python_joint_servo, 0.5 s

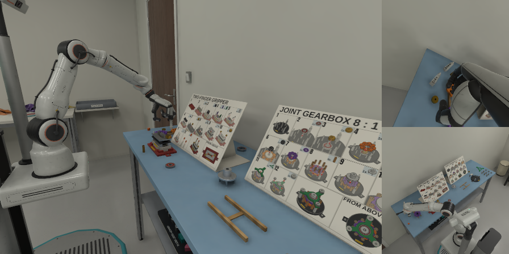R joints -31 20 97 -53 52 60, 659 259 65, 0 0 -100, 95 -31 0, 23, tips 24 35 155, 24 98 156, 9 61 105, -14 57 94, -30 56 84. Torso joints 417. Base. Camera 232 -1001 387, 43 86 -26, 89 -45 -1
arm.servo_j([-0.538, 0.349, 1.688, -0.933, 0.903, 1.042])
arm.gripper.move(0.023)
arm.move_thumb(0.024, 0.035, 0.155)
arm.move_index(0.024, 0.098, 0.156)
arm.move_middle(0.009, 0.061, 0.105)
arm.move_ring(-0.014, 0.057, 0.094)
arm.move_little(-0.030, 0.056, 0.084)
torso.move(0.417)
base.move(0.000, 0.000, 0.000)

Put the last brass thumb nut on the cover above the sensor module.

arm.servo_j([-0.557, 0.411, 1.744, -1.013, 0.814, 1.214])
arm.move_little(-0.030, 0.055, 0.084)
